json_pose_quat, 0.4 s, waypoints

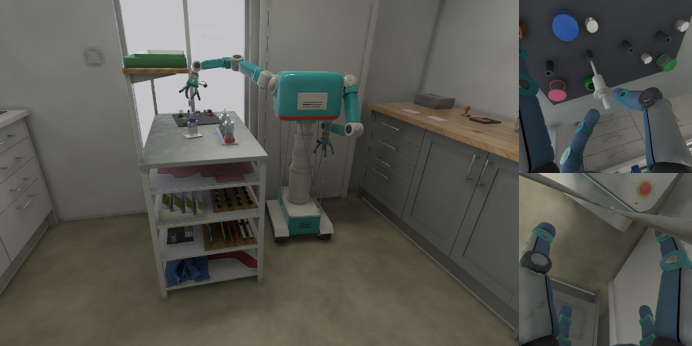R 131 -214 579, -1 0 -100, 98 -21 -1, 126, tips 0 -73 123, 72 0 123, 0 72 123, -72 0 123. L 190 786 994, -30 26 -92, -65 -76 0, 23, tips 0 18 123, 96 0 109, 0 -18 123, -95 0 110. Base. Camera -1876 575 1356, 90 -13 -42, -13 -99 2
{"right": {"position": [0.131, -0.214, 0.579], "rotation": [0.002, -0.778, -0.629, 0.004], "gripper": 0.126, "thumb": [0.000, -0.073, 0.123], "index": [0.072, 0.000, 0.123], "middle": [0.000, 0.072, 0.123], "ring": [-0.072, 0.000, 0.123]}, "left": {"position": [0.190, 0.786, 0.994], "rotation": [0.070, -0.918, 0.341, 0.190], "gripper": 0.023, "thumb": [0.000, 0.018, 0.123], "index": [0.096, 0.000, 0.109], "middle": [0.000, -0.018, 0.123], "ring": [-0.095, 0.000, 0.110]}, "base": [0.000, 0.000, 0.000]}

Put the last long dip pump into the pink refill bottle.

{"right": {"position": [0.130, -0.214, 0.579]}, "left": {"position": [0.187, 0.788, 0.987], "rotation": [0.070, -0.918, 0.342, 0.189], "gripper": 0.021, "thumb": [0.000, 0.016, 0.123], "middle": [0.000, -0.015, 0.123], "ring": [-0.096, 0.000, 0.108]}}
